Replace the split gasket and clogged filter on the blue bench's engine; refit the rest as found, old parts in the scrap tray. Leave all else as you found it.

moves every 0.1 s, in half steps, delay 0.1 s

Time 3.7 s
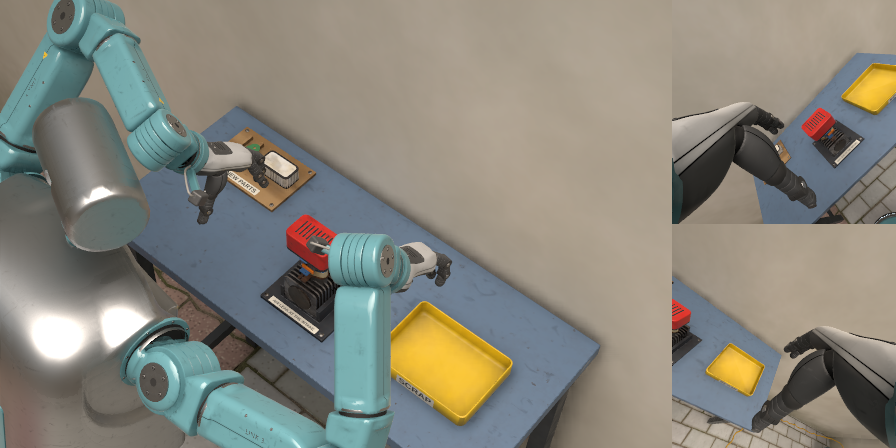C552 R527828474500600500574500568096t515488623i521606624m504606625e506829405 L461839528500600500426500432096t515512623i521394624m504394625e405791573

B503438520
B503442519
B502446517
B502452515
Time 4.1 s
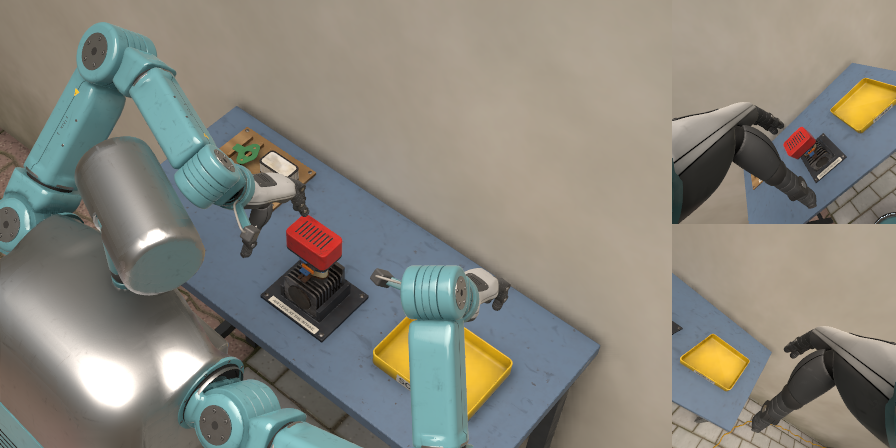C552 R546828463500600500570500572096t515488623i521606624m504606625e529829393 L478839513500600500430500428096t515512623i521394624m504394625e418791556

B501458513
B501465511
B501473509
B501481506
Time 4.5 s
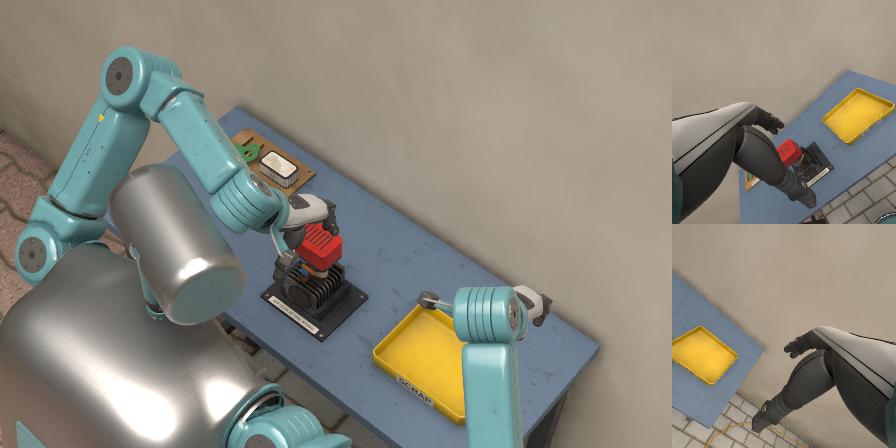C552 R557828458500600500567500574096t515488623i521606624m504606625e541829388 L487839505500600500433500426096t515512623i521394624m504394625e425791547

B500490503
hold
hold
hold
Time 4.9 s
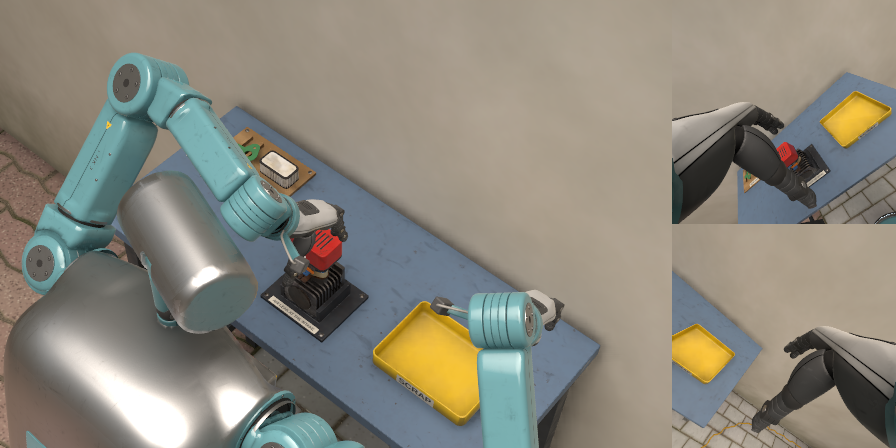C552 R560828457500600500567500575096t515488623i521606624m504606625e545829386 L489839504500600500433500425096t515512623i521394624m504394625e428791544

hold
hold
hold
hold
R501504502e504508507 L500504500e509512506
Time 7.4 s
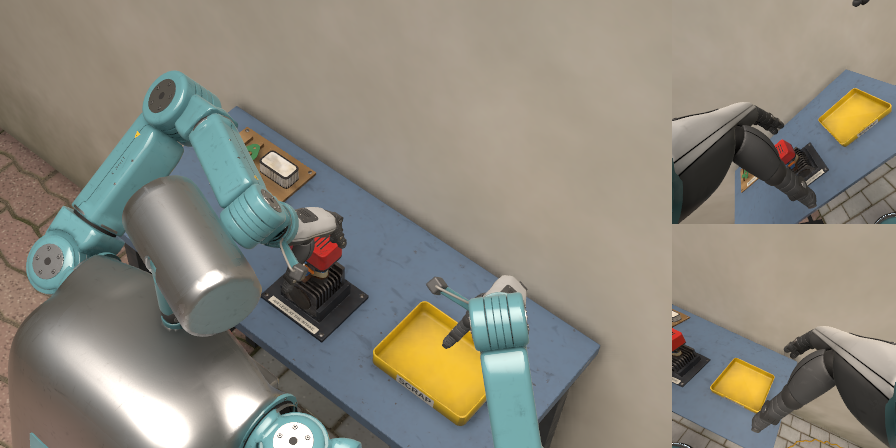C552 R544834476461588527569509571096t515488623i521606624m504606625e552843395 L489844504500600500433500425096t515512623i521394624m504394625e439807549

R433488555522512568500e500506500
R432482553518516577500e501506497 L499500498
R434476552515518586500e499510496
R439468549510520597500e499510496
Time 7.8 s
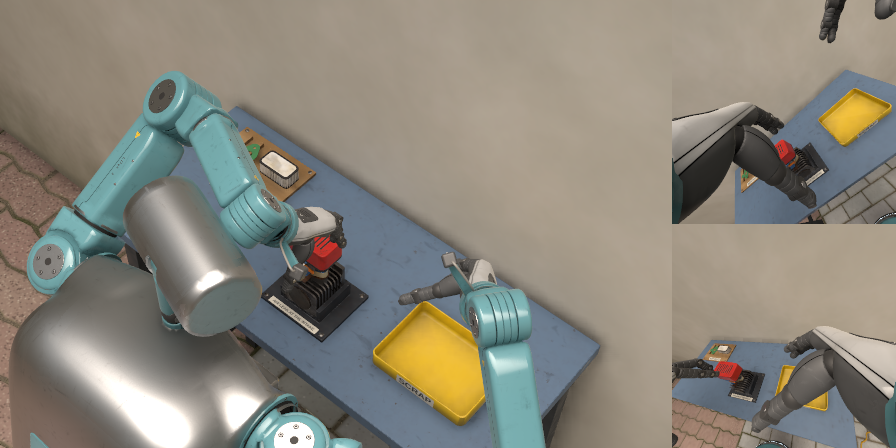C552 R528829488425551543564537567096t515488623i521606624m504606625e552844395 L489844504500600500433500425096t515512623i521394624m504394625e439807549

R447460546504520606500e499510496
R459454542497522613500e500510500
R475452541490522620500e501512497
R494454541483522628500e499508496
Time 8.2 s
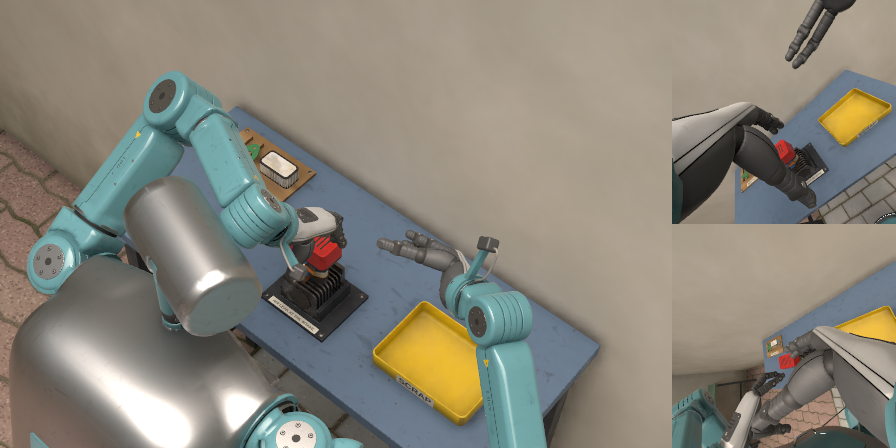C552 R519817498419484556525577558096t515488623i521606624m504606625e553846395 L489844504500600500433500425096t515512623i521394624m504394625e439807549

R514460541477522634500e498510494
R532468541473520639500e499508498
R551480543469518647500e500508500
R566490540470518651500e499506496
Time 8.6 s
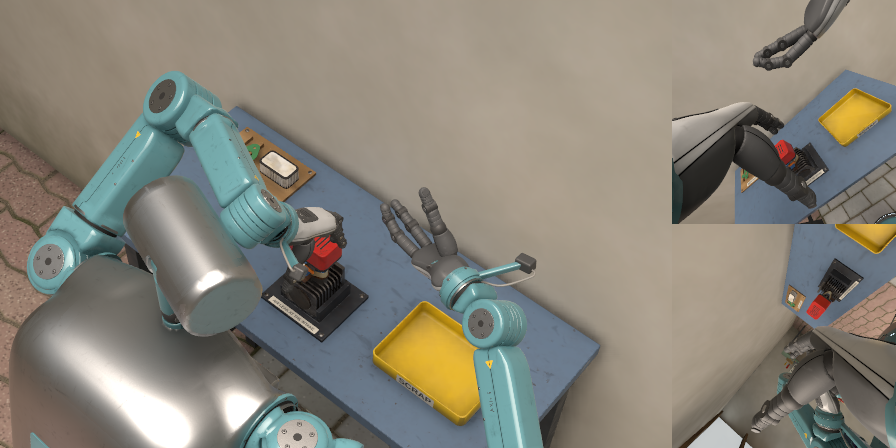C552 R527808507474437573448573545096t515488623i521606624m504606625e552848395 L489844504500600500433500425096t515512623i521394624m504394625e439807549

R572502535472518647500e499500498
R575508529477520637500e500494500
R572512524482524626500e502488503
R568518519481526619500e504486509
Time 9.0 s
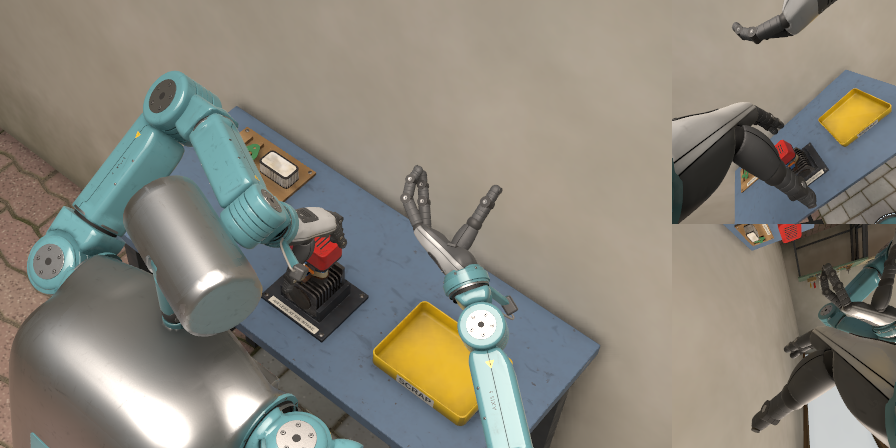C552 R543810514537455582412512546096t515488623i521606624m504606625e552847395 L489844504500600500433500425096t515512623i521394624m504394625e439807549

R559524513481526614500e505482511
R547530509481524612500e507480517
R532536505484524608500e507478522
R519544499483526603500e507478522
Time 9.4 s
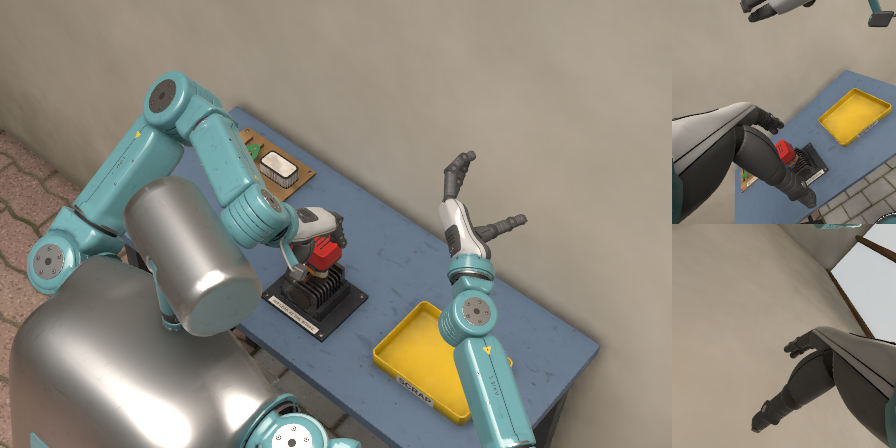C552 R556819516566520572445448565096t515488623i521606624m504606625e554843399 L489844504500600500433500425096t515512623i521394624m504394625e439807549

R506552491481528597500e507476524
R492556484478530589500e506478523
R483558478475530580500e502476521 Le500500500
R475556471473530571500e501474519
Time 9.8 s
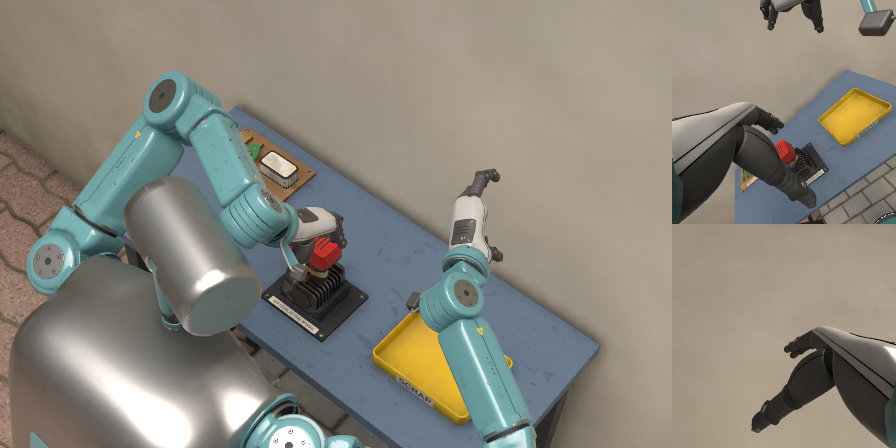C552 R556830513552565556494438578096t515488623i521606624m504606625e555839402 L489843504500600500433500425096t515512623i521394624m504394625e439807549

R471552464473532564500e500474517
R469546458472532555500
R468540456472530548500
R470534455474528540500
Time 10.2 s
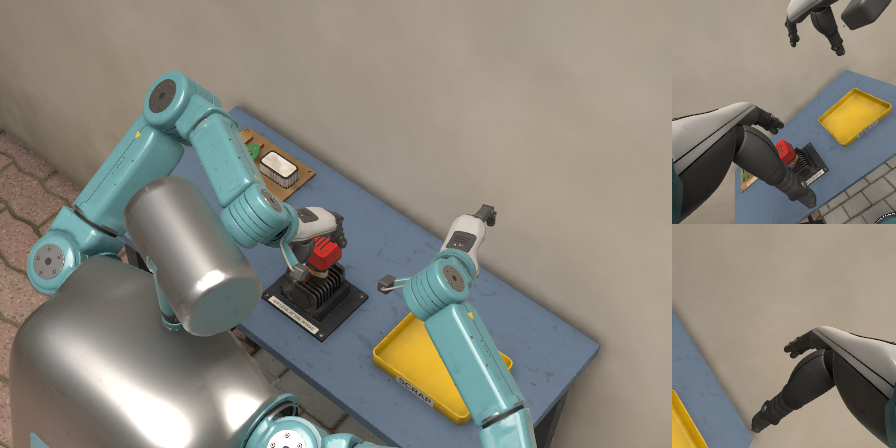C552 R547843503523593528540465584096t515488623i521606624m504606625e555833406 L489843504500600500433500425096t515512623i521394624m504394625e439807549

R471528457474526532500
R472524459476522526500
R477518462480520521500
R482514466481518515500e496482505
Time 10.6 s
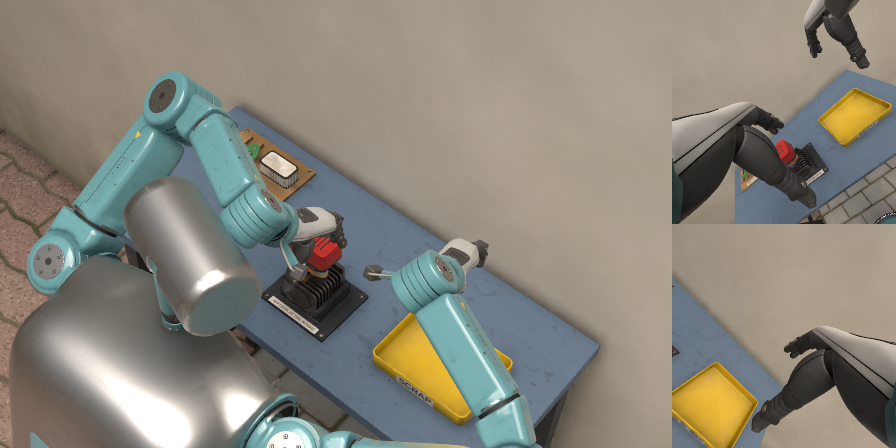C552 R541849494508599511558486581096t515488623i521606624m504606625e555831408 L489844504500600500433500425096t515512623i521394624m504394625e439807549

R485508471483514511500
R488506479488510508500
R494504487493506504500
R498502494497502502500
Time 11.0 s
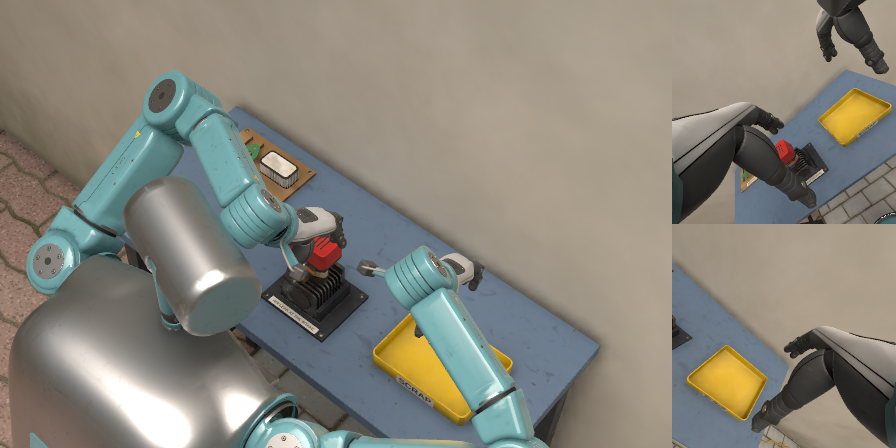C552 R538851488500600501566499575096t515488623i521606624m504606625e554828409 L489844504500600500433500425096t515512623i521394624m504394625e439807549

hold
hold
L492496517t500498501i500502501m500503500e479492512
L483494538t500492501i500508501m500508500e455484526
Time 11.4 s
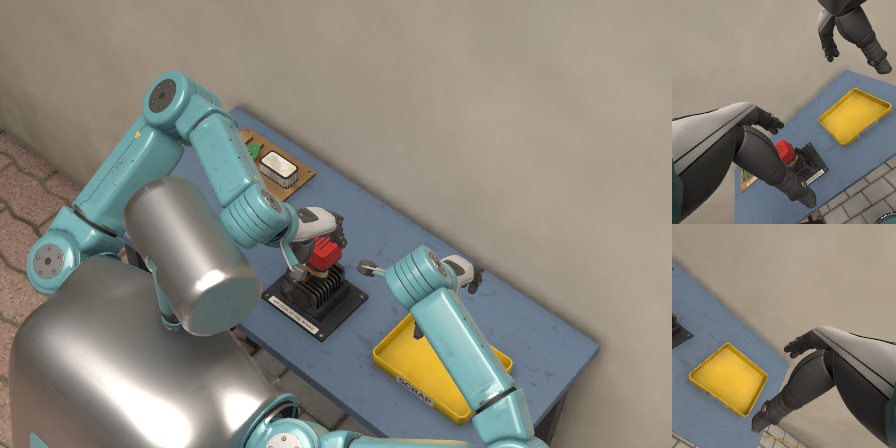C552 R538851488500600500566500575096t515488623i521606624m504606625e554828409 L489843505500600500433500425096t515512623i521395624m504394625e438806550

L467494566t500489501i500511501m500512500e422476541
R495498503t500502501i500498501m500497500 L456496588t500488500i500513500m500512500e392474551
R484496516t500508501i500492501m500492500 L449498602t500488500i500511500m500512500e376484553
R469494533t500511501i500489501m500488500 L446502609t500498500i500501500m500501500e384510557
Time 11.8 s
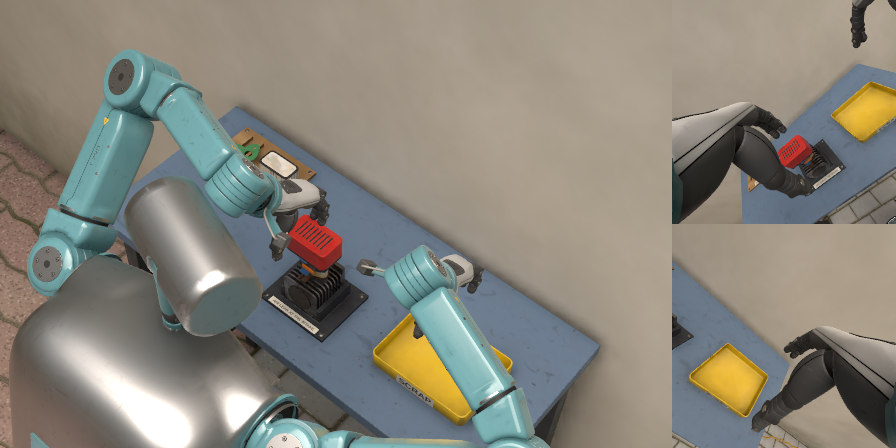C552 R537850489500600500566500575096t515491624i521603625m504603625e554827411 L480843522500600500433500425074t515498624i521410625m504408625e417802560

R449494556t500512500i500488500m500488500 L445506612t500486500i500508500m500505499e398538560
R430496579t500506501i500497500m500499500 L445508612t500497500i500502500m500502500e403550553
R416502591t501522500i500487501m500493500 L447512614t500495500i500504500m500505500
R411504594t500503500i500499500m500499500 L445514612t500495500i500504500
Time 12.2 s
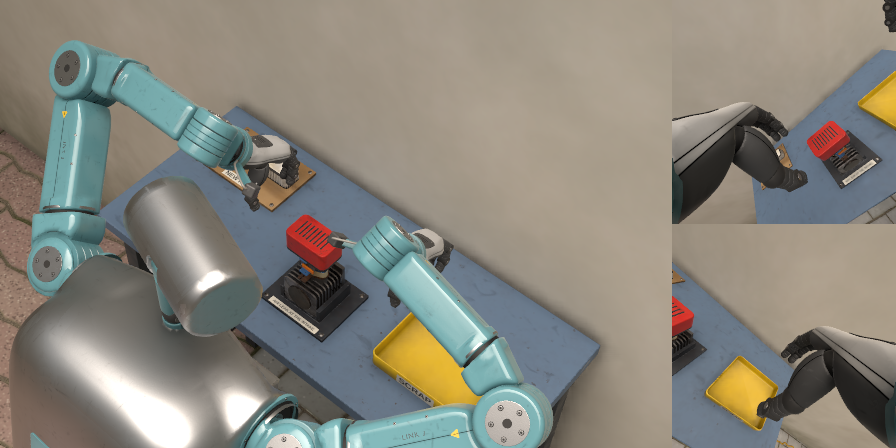C552 R523849504500600500566500575074t515504625i521592626m504595625e552819431 L469844546500600500433500426062t515491624i521414626m504412625e395812572

R411510594t500517499i500488500m500492500e455460622 L446518609t501478497i500515499m500507499
R413514596t499492499i500504499m500499500e444466617 L448520608t500498500i500501500m500501500
R413518596 L448528608t500506500m500501500
R413524593501500502500 L449536607t499513501
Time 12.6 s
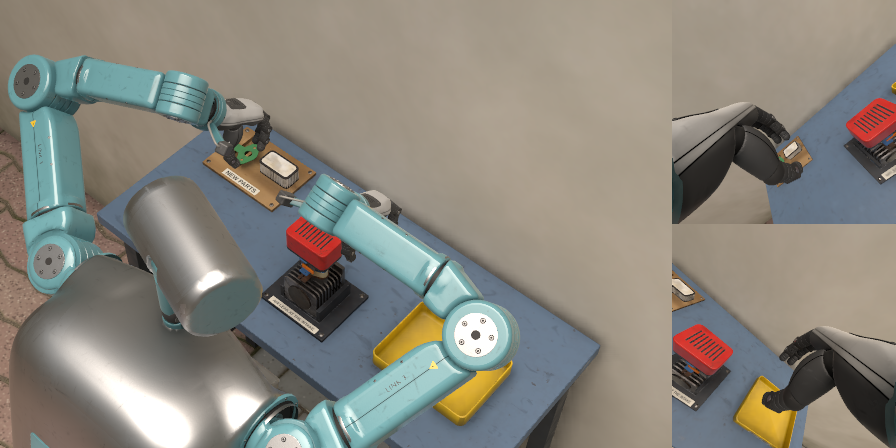C552 R507851522500600499566500575062t515511625i521586626m504589625e545813450 L459848566500600500433500425046t516480624i521421625m504416625e381822575

R419536587i500502500 L454546596
R428544575 L460554580
R451546553e456512556 L474554551
R473542528 L488544525
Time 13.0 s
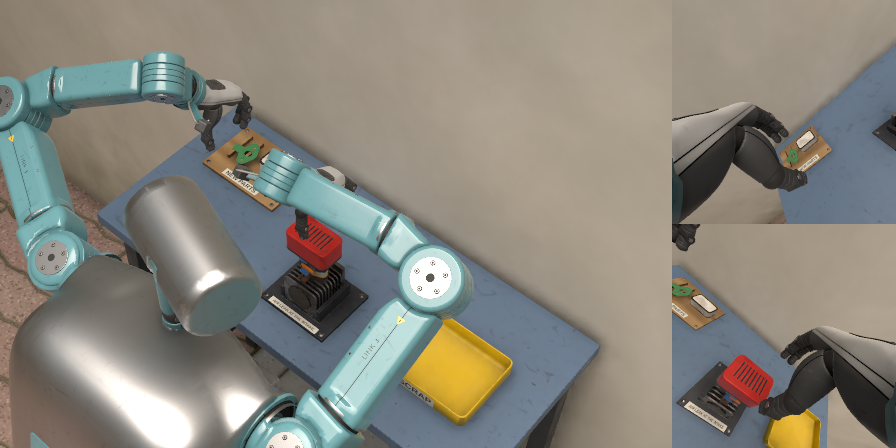C552 R490861541500600499566501575071t515504624i521590625m504590625e529814474 L449860586500600500433500425059t515490624i521416626m504416625e364836574

R491526508 L497526507
hold
hold
hold
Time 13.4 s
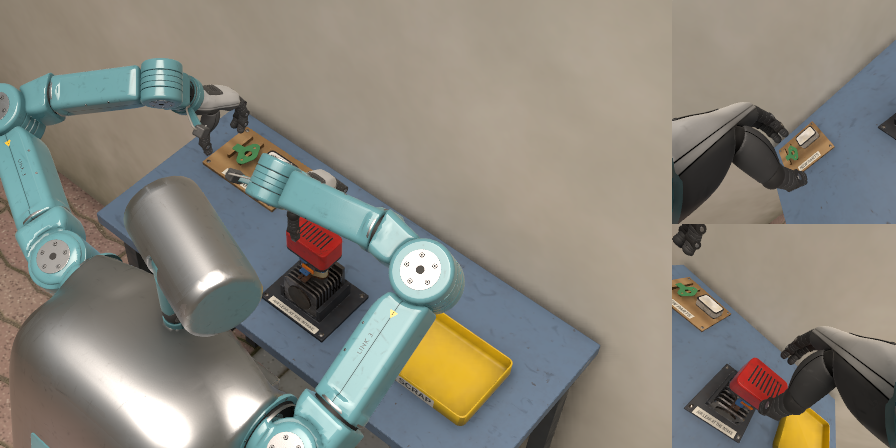C552 R489864542500600500566500575071t515504624i521590625m504590625e528815476 L449863587500600500433500425060t515490624i521416626m504416625e363838574

R500514500
R501528502
R501538502
R502542499
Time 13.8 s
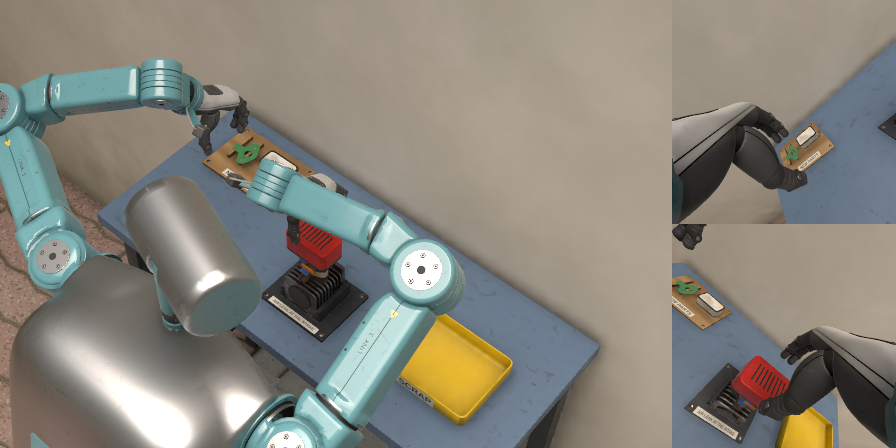C552 R489868542500600500566500575071t515504624i521590625m504590625e529816476 L449863587500600500433500425060t515490624i521416626m504416625e363838574

R502540499
R500536500t500503500i500498500m500497500
R500530500t501506500m500499500
R500524500t501517500i500490500m500495500
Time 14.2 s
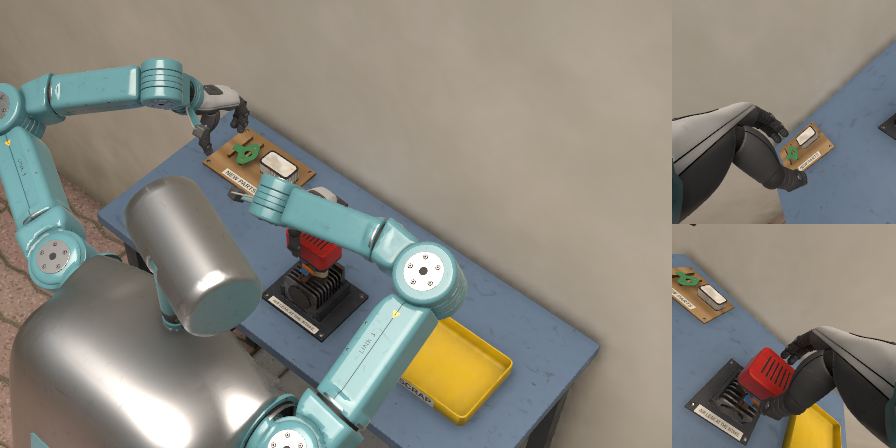C552 R489877542500600500566500575068t515506624i521589625m504589625e530821478 L449863587500600500433500425060t515490624i521416626m504416625e363838574

R499514498t500502500i500499500m500499500
Rt500497500i500499500m500498500
Rt500493500
Rt500502500i500497500m500497500
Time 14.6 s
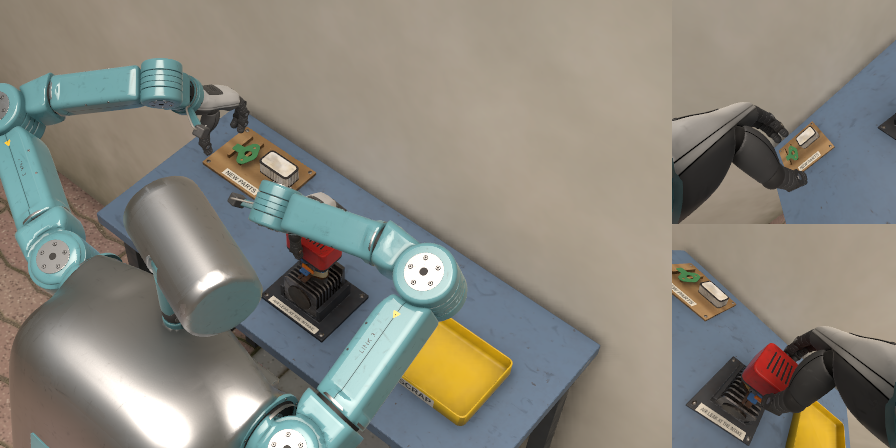C552 R489878542500600500566500575063t515508624i521586626m504587625e530822479 L449863587500600500433500425060t515490624i521416626m504416625e363838574

Rt500505500i500496500m500495500
Ri500495500m500495500
Rt500505500i500495500m500495500
Rt500504500i500499500m500498500
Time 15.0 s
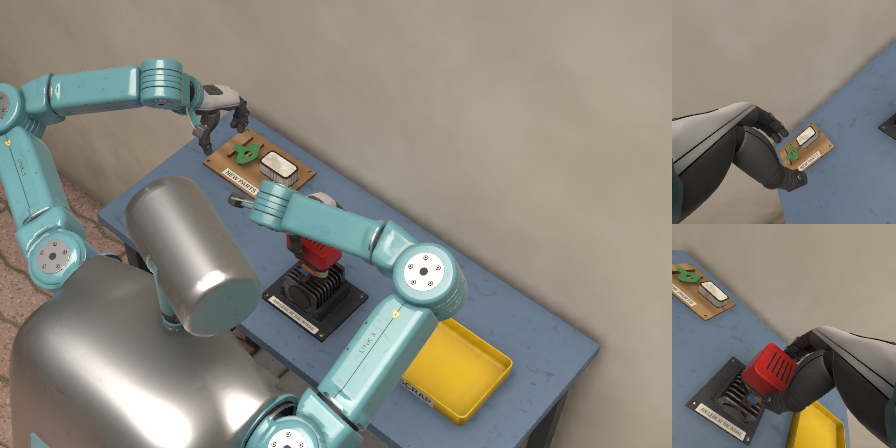C552 R489878542500600500566500575054t515513624i521582626m504582625e530822479 L449863587500600500433500425060t515490624i521416626m504416625e363838574

R500500500t500501500
Rt501513499i500491499m500495499
Rt502527495i499482497m500490498
Rt503536490i499476495m500487497
hold
Rt503537490i500475495m500485497
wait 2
R500490500
R500480500
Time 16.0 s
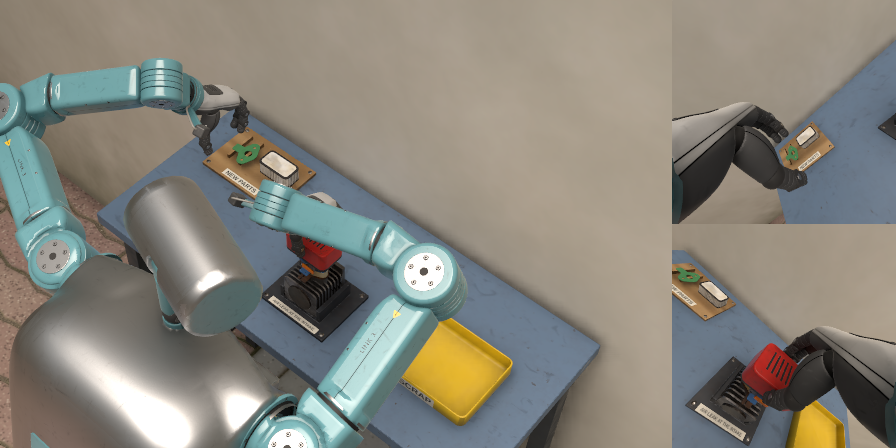C552 R489878542500600500566500575050t515515625i521580625m504580626e530822479 L449863587500600500433500425060t515490624i521416626m504416625e363838574

R500468500
R499460498e493472490
R500462500e493474490
R501460502e496480491
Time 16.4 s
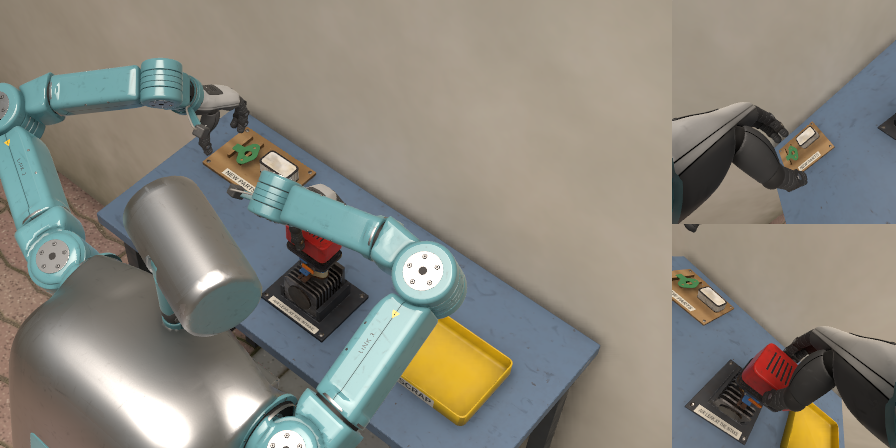C552 R489871542500600500566500575050t515515625i522579625m504580626e529818477 L449863587500600500433500425060t515490624i521416626m504416625e363837574

R500472500
hold
hold
hold
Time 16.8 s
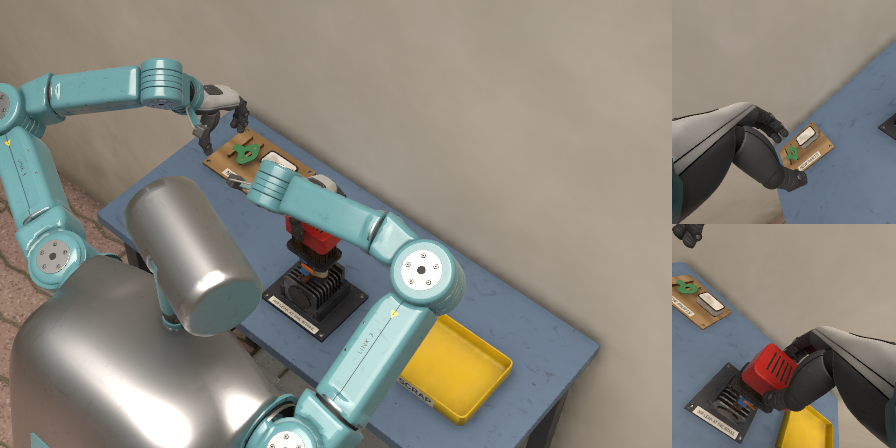C552 R489867542500600500566500575050t515515625i522579625m504580626e529816476 L449863587500600500433500425060t515490624i521416626m504416625e363838574

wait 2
R516486506499490498500
R537474511499478498500
R569476521500460500500
R597492529501444502500 L502500499
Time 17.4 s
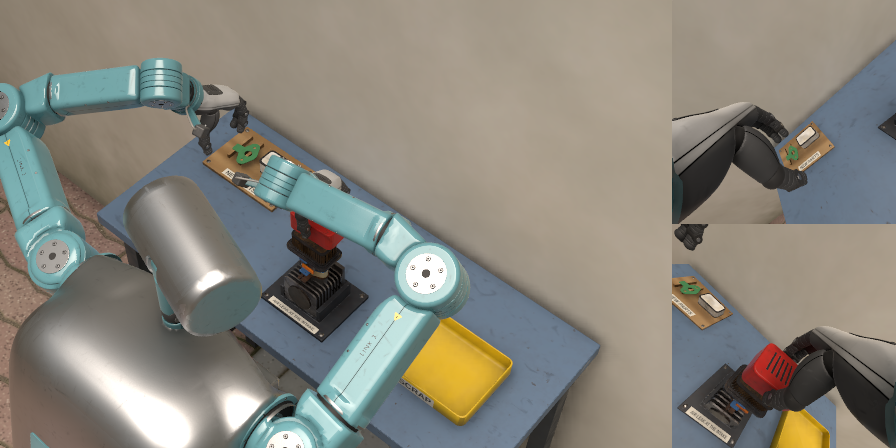C552 R494864544501600499557500582050t515515625i522579625m504580626e535818472 L449863587500600500433500425060t515490624i521416626m504416625e363838574

R613520532501436502500
R613548532502434499500e563572450
R601574531502440499500e546574464
R585594525502448499500
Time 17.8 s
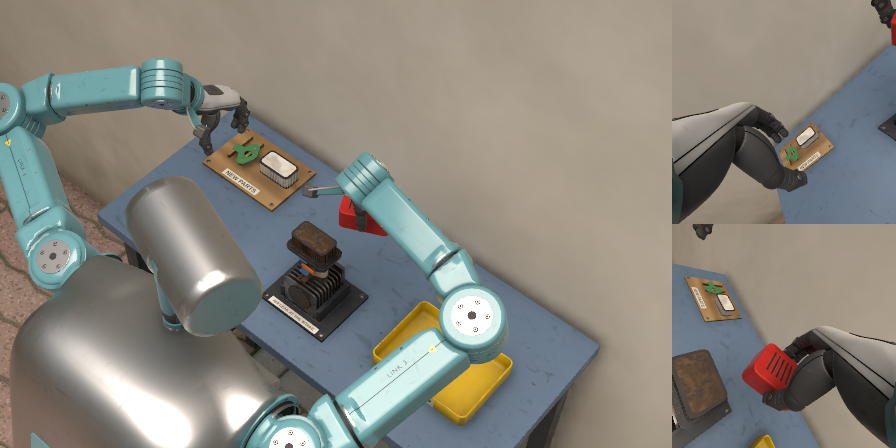C552 R517870550500600500515500599050t515515625i522579625m504580626e548832461 L449863587500600500433500425060t515490624i521416626m504416625e363837574

R566612518502460499500
R548620514502470499500
R530622509501482497500
R518614505501490497500e499556503
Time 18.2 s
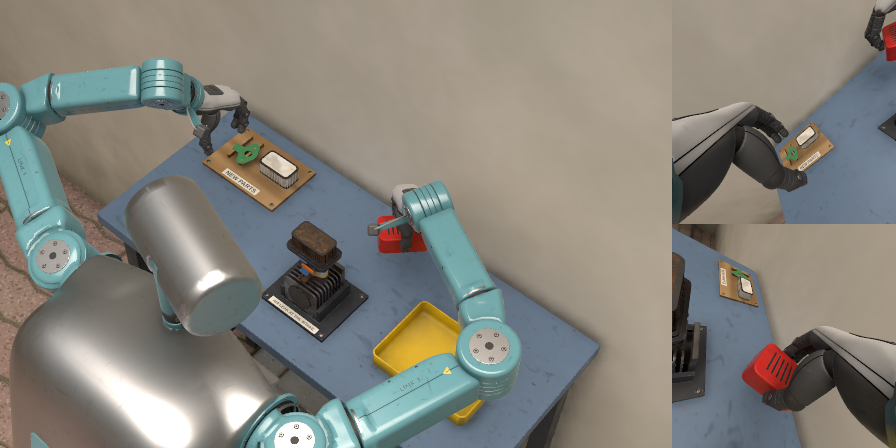C552 R530894554500600500489500599050t515515625i522579625m504580626e551850460 L449863587500600500433500425060t515490624i521416626m504416625e363838574

R507590503500494500500e498540501
R503566501
R500546500
R500534500
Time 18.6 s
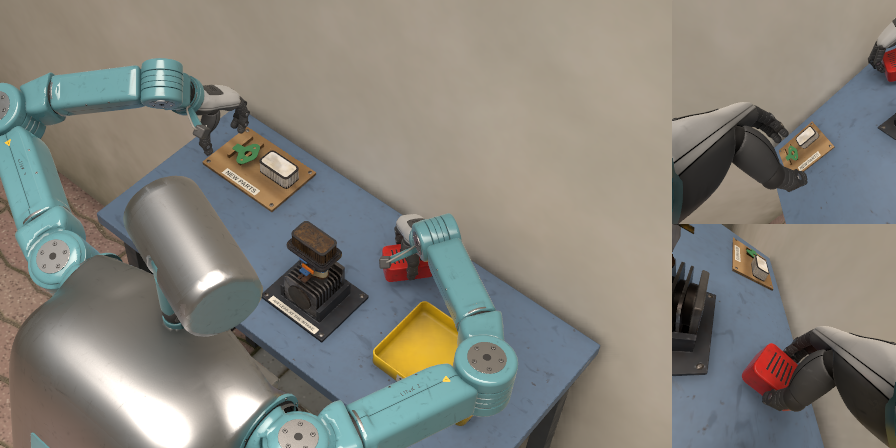C552 R532911555500600500485500599050t515515625i522579625m504580626e551856461 L449863587500600500433500425060t515490624i521416626m504416625e363838574

R499520498
hold
hold
Rt502529493i499481496m501489497
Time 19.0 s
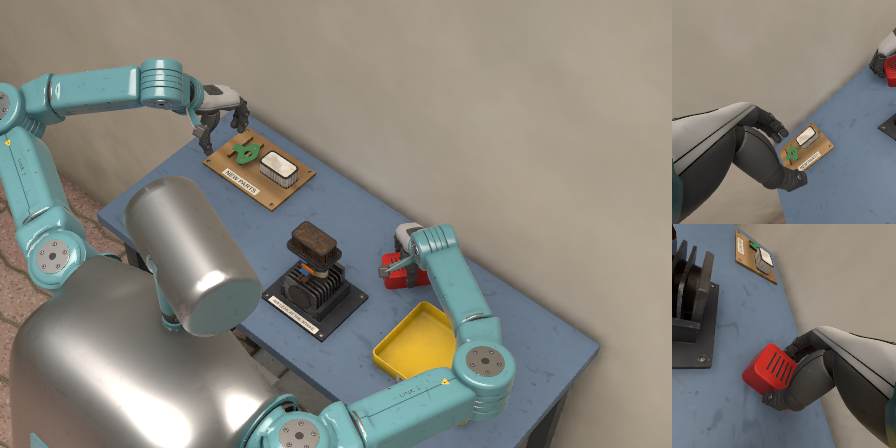C552 R532915555501600500485500599051t515514625i521580626m504581626e551858461 L449863587500600500433500425060t515490624i521416626m504416625e363838574

Rt500510499i500494500m500496500
Rt500499500i500501500m500501500
Rt500499500i500501500
R500502500t500499500i500502500m500502500
Rt500498500i500502500m500502500
Rt500494500i500506500m500506500
Rt500492500i500507500m500507500
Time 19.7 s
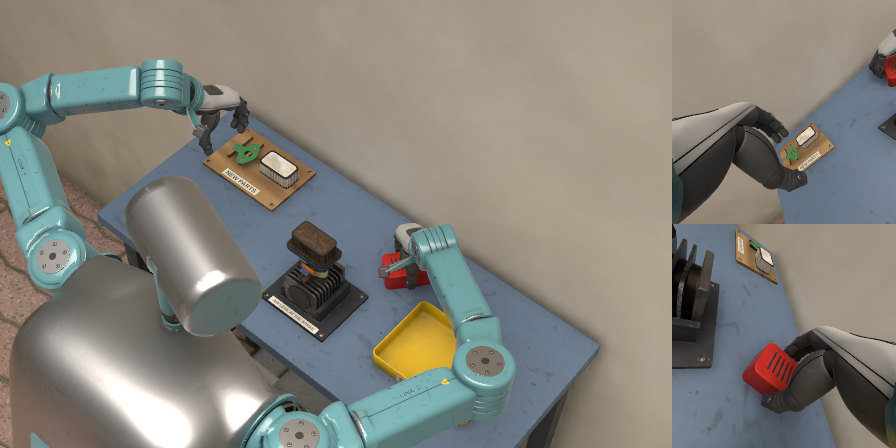C552 R532916555501600500485500599058t515511625i521584626m504584626e551859461 L449863587500600500433500425060t515490624i521416626m504416625e363838574

Rt500495500i500504500m500504500
Rt500499500i499500500m500500499
R500498500t500499500i499500500m500500499
R500488500
R500476500i500501500m500501500
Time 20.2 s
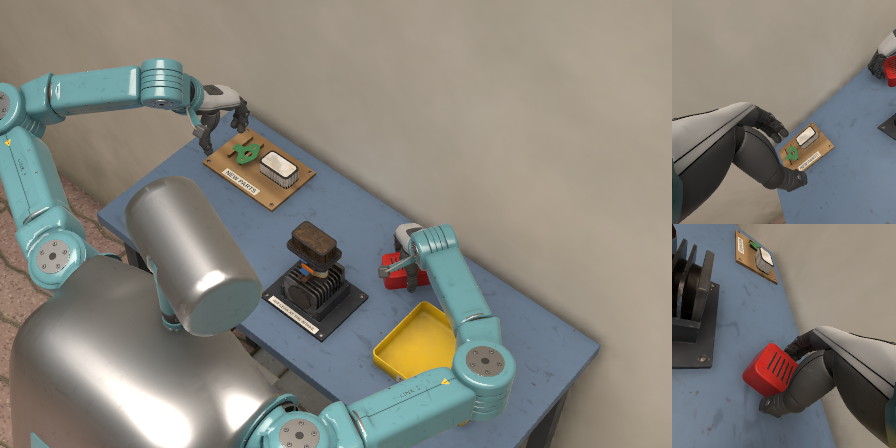C552 R532915555501600500485500599067t515506625i521588626m504588625e551858461 L449863587500600500433500425060t515490624i521416626m504416625e363838574

R500466500
R500456500t500501500i500498500m500497501
R497430499500502500500t500504500i500496500m500496500
R491402497500506500500e502444499
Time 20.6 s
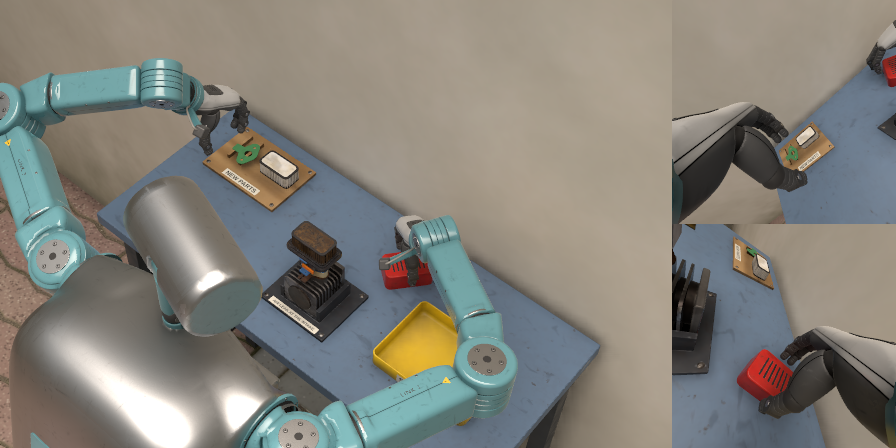C552 R532909555501600500485500599068t515505625i521588626m504588625e551855461 L449863587500600500433500425060t515490624i521416626m504416625e363838574

R477384494500512500500t500499500i501500500m500499500e499428498
R462378490500522500500t500508500i500495500m500496500
R440384483500534500500t500501500i500499500m500499500
R424394477498546501500t500507500i500495500m500498500
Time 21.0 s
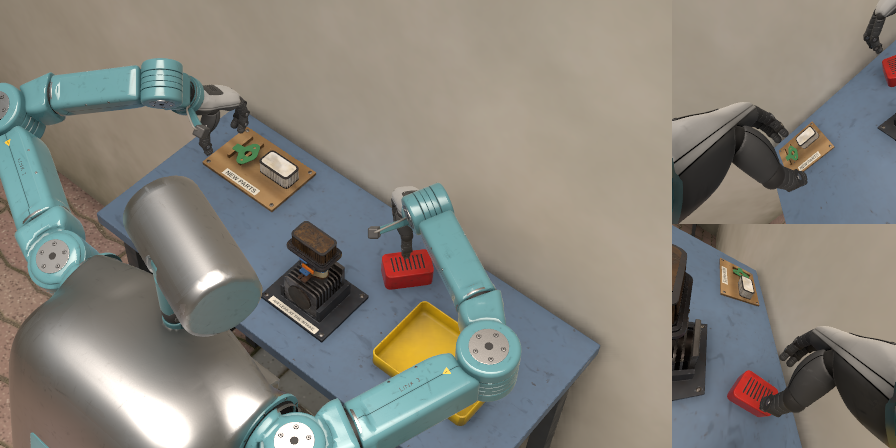C552 R525882553501600501498499600058t515510625i521583626m504583625e550838460 L449863587500600500433500425060t515490624i521416626m504416625e363838574

R404412473498556501500t500498500i500502500m500502500
R389434469498564501500e444414543 Le499500498
R385462466500568500500e429422553
R391486468500566500500e421442561
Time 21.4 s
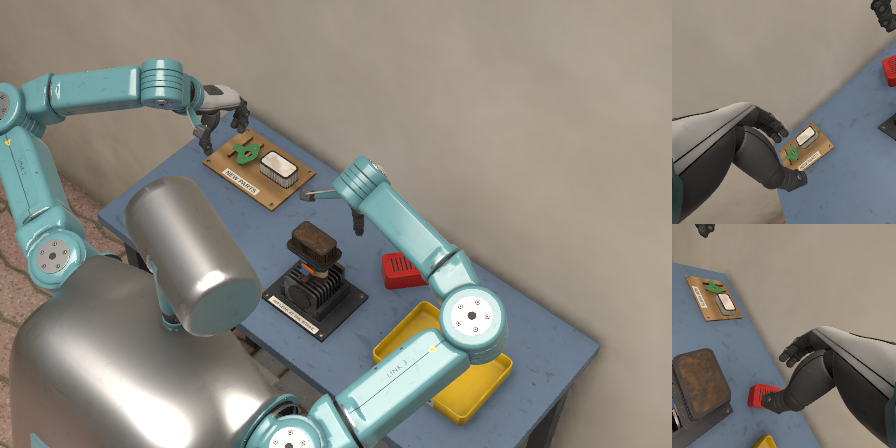C552 R507867548500600500533500594058t515511625i521583626m504584625e543825466 L449863587500600500433500425060t515490624i521416626m504416625e363838574

R419510477500550500500e434468552
R451520485500530500500
R478518493498514501500
hold
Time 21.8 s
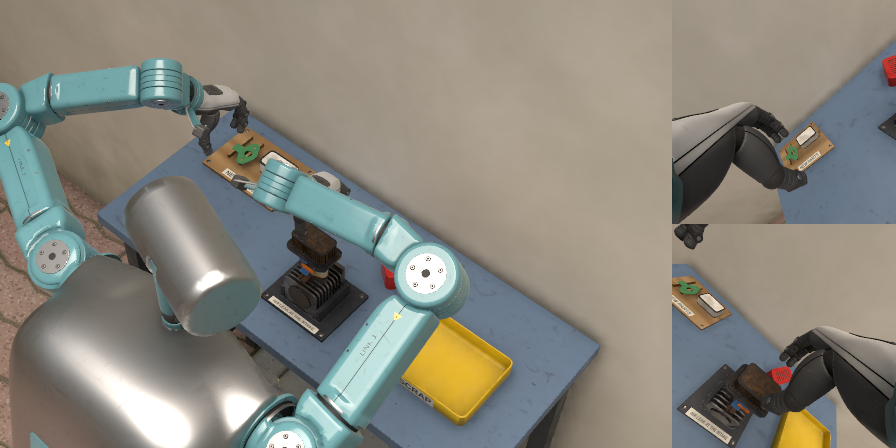C552 R489867542501600500565499576060t515510625i521584626m504584625e529817477 L449863587500600500433500425060t515490624i521416626m504416625e363838574

hold
R500500500
R500502500
R500512500
R500522500
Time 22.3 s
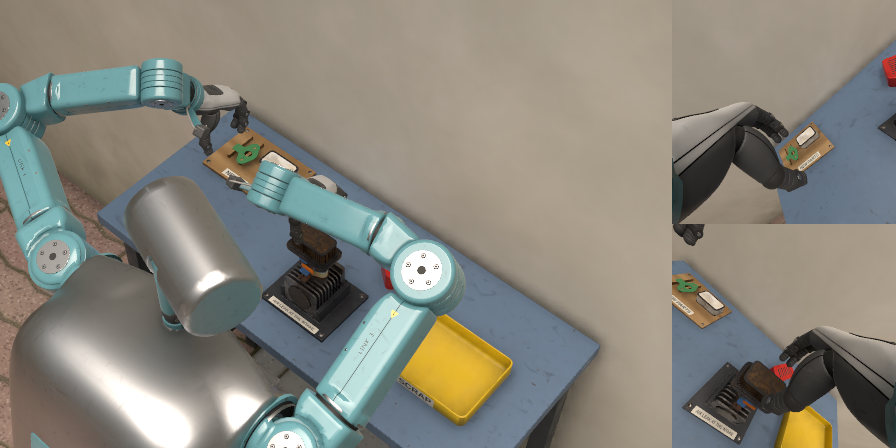C552 R489868542501600500566500575060t515510625i521584626m504584625e529817477 L449863587500600500433500425060t515490624i521416626m504416625e363838574

R500532500
R500538500t500501500i500498500m500497500
R500540500t500504500i500496500m500495500
R500536500i500496500m500495500
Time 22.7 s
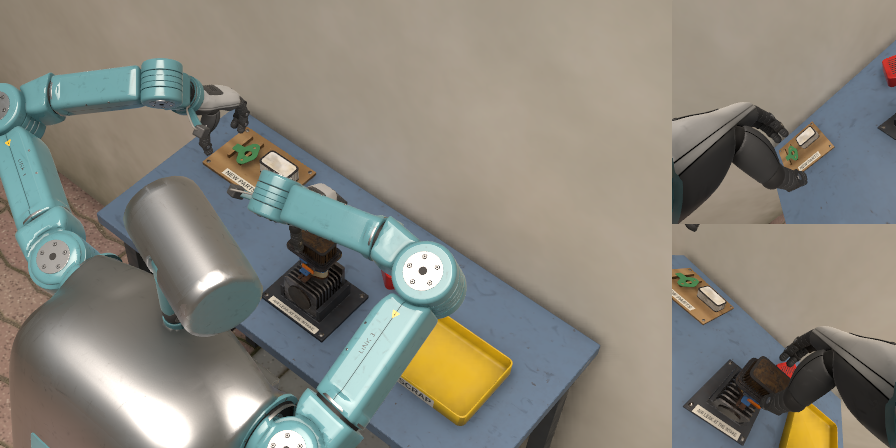C552 R489875542501600500566500575058t515510625i521583626m504583625e530821478 L449863587500600500433500425060t515490624i521416626m504416625e363838574

R499522498i500496500m500496500
R500508500t500501500i500499500m500499500
Rt500509499i500494499m500497499
R500500500t500504500i500496500m500497500
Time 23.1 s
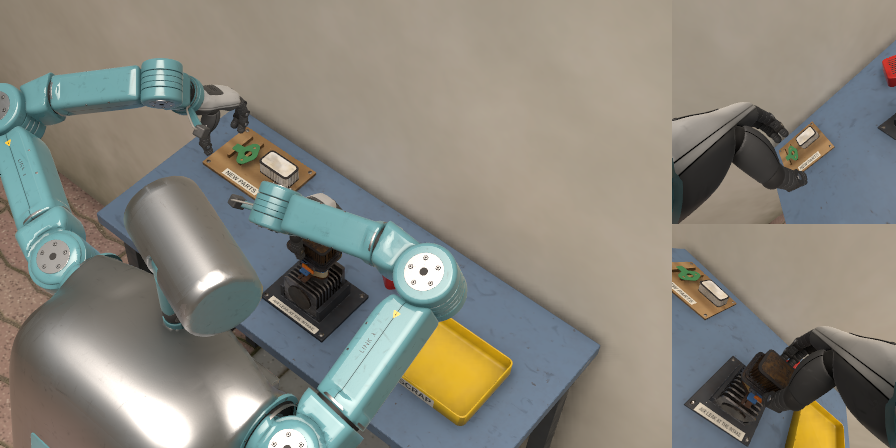C552 R489879542501600500566500575051t515513625i521579626m504579625e530823479 L449863587500600500433500425060t515490624i521416626m504416625e363838574

Rt500504500i500495500m500495500
Rt500504500i500496500
Ri500495500m500495500
Rt500505500i500499500m500495500
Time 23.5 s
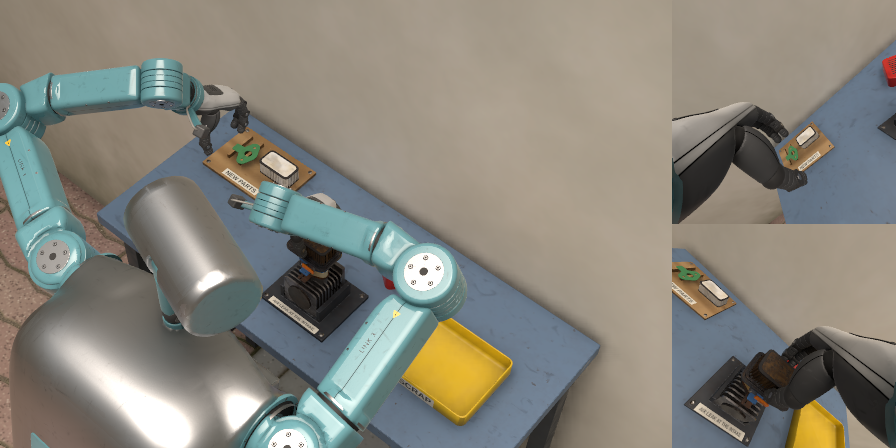C552 R489879542501600500566500575040t515519625i521574625m504574625e530823479 L449863587500600500433500425060t515490624i521416626m504416625e363838574

Ri500498500m500499500
Rt501513497i500492498m500497499
Rt501521495i500486497m500494498
Rt502524493i500484496m500492497
Rt502524493i499483496m500491497
hold
Rm500491498
hold
R500498500
R500492500
